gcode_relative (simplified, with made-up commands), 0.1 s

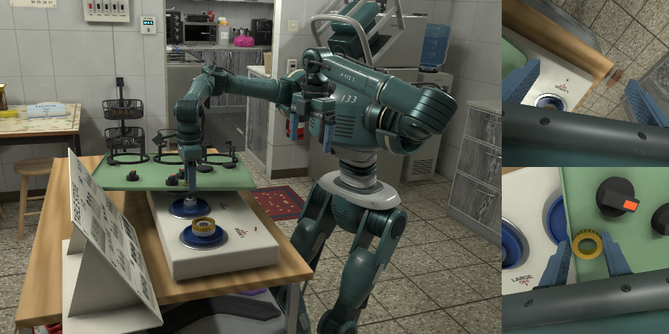R 550 -119 145, -2 1 -100, -34 -94 0, 40. L 332 119 296, 0 0 -100, 0 100 0, 110. Base. Camera 1145 881 632, -59 -73 -35, -78 62 4

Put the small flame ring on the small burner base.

T1 G91 G1 X0.9 Y1.3 Z-5.0 A0.0 B0.0 C0.0 S26.1
